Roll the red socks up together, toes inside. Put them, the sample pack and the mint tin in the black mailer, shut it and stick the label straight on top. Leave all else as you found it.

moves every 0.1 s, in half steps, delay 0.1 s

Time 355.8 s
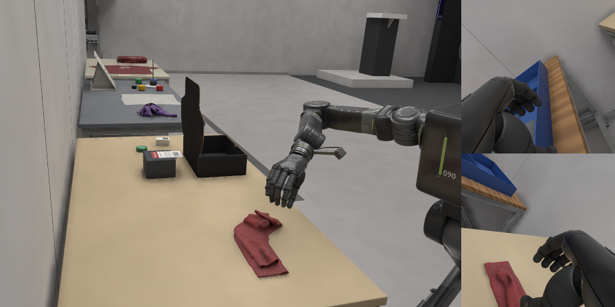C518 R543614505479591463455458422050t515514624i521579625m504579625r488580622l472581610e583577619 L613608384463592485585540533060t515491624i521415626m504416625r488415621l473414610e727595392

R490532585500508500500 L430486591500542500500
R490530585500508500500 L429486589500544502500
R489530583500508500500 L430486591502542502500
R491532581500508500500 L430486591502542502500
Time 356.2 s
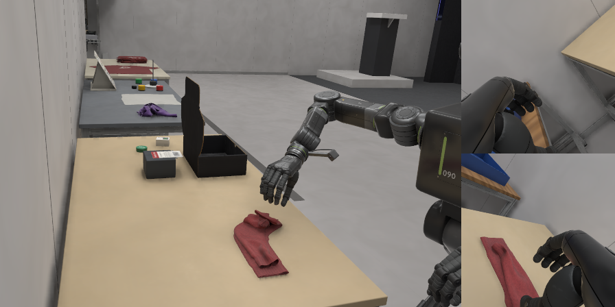C518 R541620522477590464450457424050t515514624i521579625m504579625r488580622l472581610e594570628 L599605401461592495591540509060t515491624i521415626m504416625r488415621l473414610e711603391

R492534574500508500500 L431486588500542500500
R494538560502508498500 L431486588500542500500
R495540543 L431486588500542500500
R498544523500502500500 L433486584502540502500
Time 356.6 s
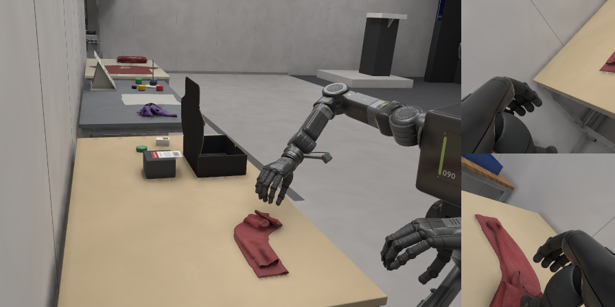C518 R540627536475591466446458427050t515514624i521579625m504579625r488580622l472581610e602565632 L586603419461592507590540483060t515491624i521415626m504416625r488415621l473414610e692606392

R499544508 L439488575502538502500
R502536500 L453490558500528500500
R502524498 L470492539500520500500
L487496518
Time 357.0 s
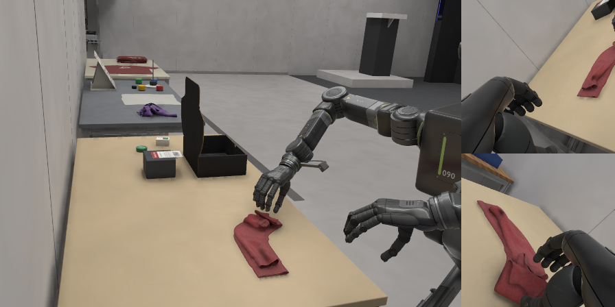C518 R539635539475590466446457428050t515514624i521579625m504579625r488580622l472581610e602569633 L574601435464592517583540461060t515491624i521415626m504416625r488415621l473414610e674606396

R504502497
L502498500
hold
hold
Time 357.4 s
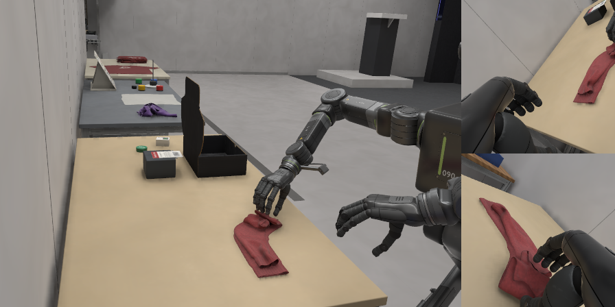C518 R539637539475591466446458428050t515514624i521579625m504579625r488580622l472581610e602570633 L572601437465592518582540458060t515491624i521415626m504416625r488415621l473414610e671606397

hold
hold
L503498495
hold
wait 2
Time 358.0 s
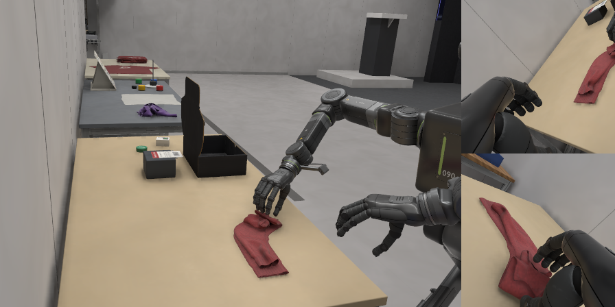C518 R539637539475591466446458428050t515514624i521579625m504579625r488580622l472581610e602570633 L572601437465592518582540458060t515491624i521415626m504416625r488415621l473414610e672606397

R502504500t500503500i500497500m500498500r500497500l500499500
R502512502t500505500i500495500m500495500r500495500l500497500
R502520502t500505500i500495500r500495500
R502524502t500504500i500495500m500495500r500494500l500497500
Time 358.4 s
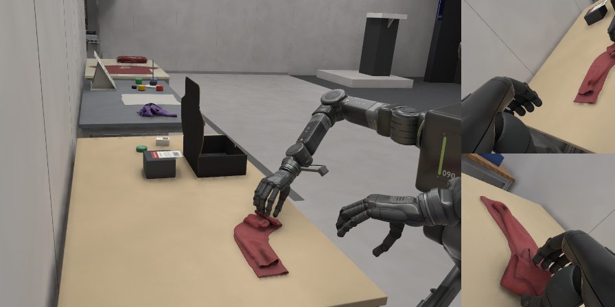C518 R539639540475591466446458428042t515518624i521575626m504575625r488575622l472579610e602572633 L572601437465592518582540458060t515491624i521415626m504416625r488415621l473414610e672606397

R502518498t500504500i500495500m500495500r500494500l500497500
R501510496t500504500i500495500m500495500r500494500l500497500
Rt500504500i500494500m500495500r500494500l500497500
R500504498t500503500i500494500m500495500r500494500l500497500
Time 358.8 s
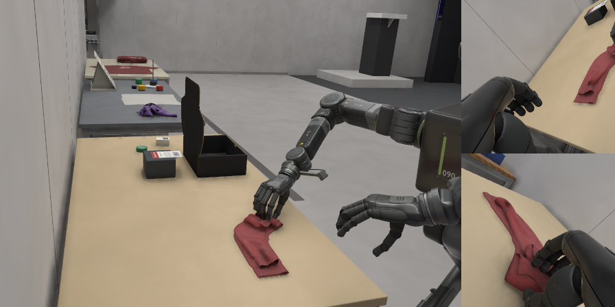C518 R539641539475590466446457428031t515524624i521570626m504570625r488569622l472576610e601574632 L572601437465592518582540458060t515491624i521415626m504416625r488415621l473414610e672606397

R497502496t500503500i500494500m500495500r500494500l500496500
Rt500502500i500494499m500495500r500494500l500496500
R499500496t500502501i500494500m500495501r500494500l500496500
R499500496t500502501i500495500m500495500r500494499l500495500
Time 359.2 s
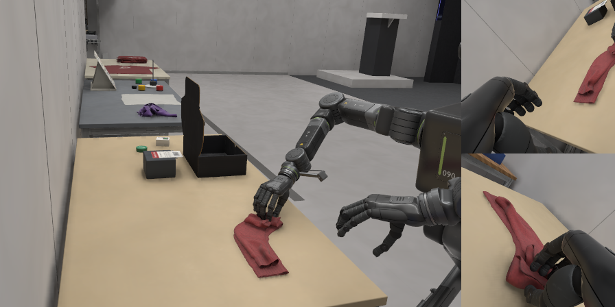C518 R539642539475591466446458427019t515529624i521562625m504564625r488561622l472571610e601574632 L572601437465592518582540458060t515491624i521415626m504416625r488415621l473414610e672606397

R499500496t500502501i500496500m500495500r500494499l500494500
R497502496t500504500i500494500m500494500r500494500l500494500
Rt499504500m500495500r500495500l500494500
R497502496t499504500i500494500m500494500r500495500l500494500
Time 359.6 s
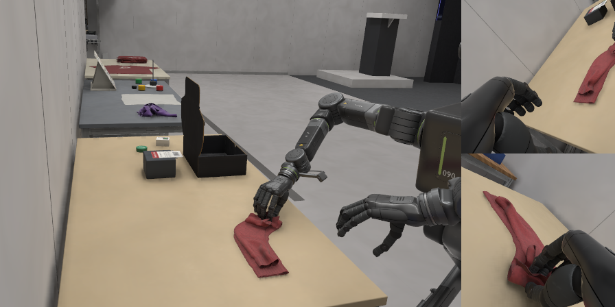C518 R538642538475591466446458427009t516534624i521556626m504557626r488554622l472564610e600574632 L572601437465592518582540458060t515491624i521415626m504416625r488415621l473414610e672606397

Rt499504500i500493499m500494499r500494500l501494500
R497500496502500500500t500505500i500492498m500494499r500495500l501493499
R496498499506500497500t500501500m500494499l500494499
R496496499509500494500i499497499m500494499l500494500
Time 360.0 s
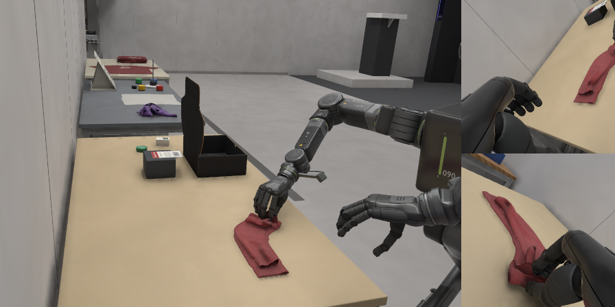C518 R538642538475591466446458427003t515535625i522553626m504553626r487548622l473556609e599574631 L573601437465592518582540458060t515491624i521415626m504416625r488415621l473414610e672606397

R497494494509500494500t500509497i499495498m500498498l500494500
R497490492509498494500t501522493i498489496m501496497
R499488492509498492500t503532487i498484493m501493496
R496486490514498490500t504533485i498482492m501491496
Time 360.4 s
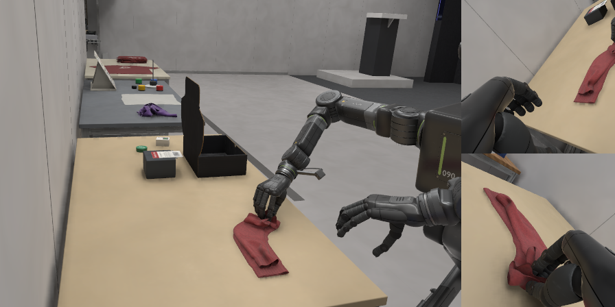C518 R537641537479593471445464425002t515535625i521552626m504552626r488547622l472549609e597572630 L572601437465592518582540458060t515491624i521415626m504416625r488415621l473414610e672606397

R496480487522496486500
R493476481527492481500i499482492
R492474475531490479500
R486472466538490473500t504532485i498481492e437516448
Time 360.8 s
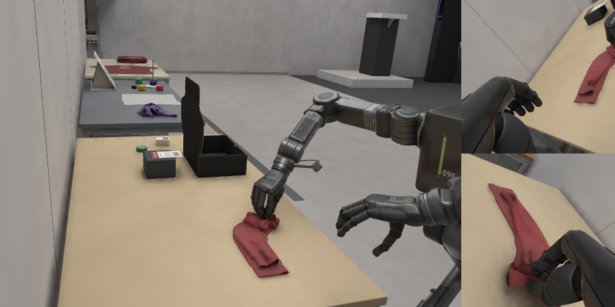C518 R536638535489598485444481419001t515536625i521552626m504552626r488547622l472549609e593572627 L572601437465592518582540458060t515491624i521415626m504416625r488415621l473414610e672606397

R480472455546490472500e414522421
R474478443550490470500t503533485
R472484440552490471500t503534485m501489495
R472492440552490471500
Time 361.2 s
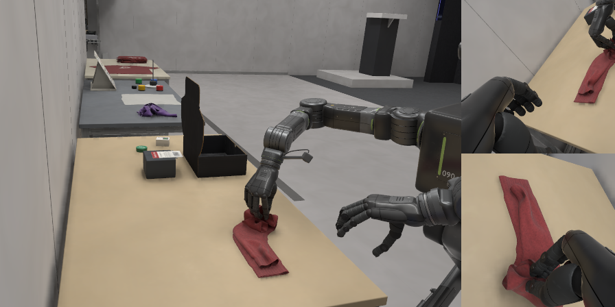C518 R532634526511598518451521415001t516535625i523550625m504552626r488547622l472549609e573576608 L572601437465592518582540458060t515491624i521415626m504416625r488415621l473414610e672606397

R474500443552488473500 L504498499
R477512445552488473500
R480520451551488477500
R485526460542488483500
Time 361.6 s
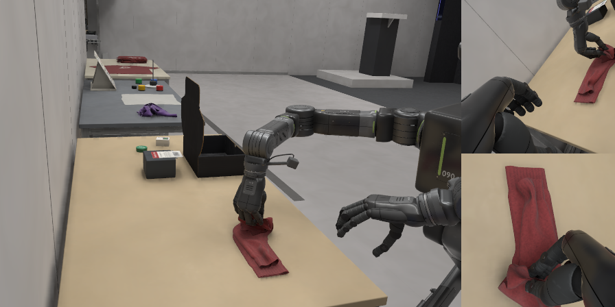C518 R527635518524585546463552423000t516535625i523550625m505551626r488547622l472549609e562576587 L572601437465592518582540458060t515491624i521415626m504416625r488415621l473414610e672606397

R490524473529488489500
R496514487t503535484
R500504498506498499500
hold
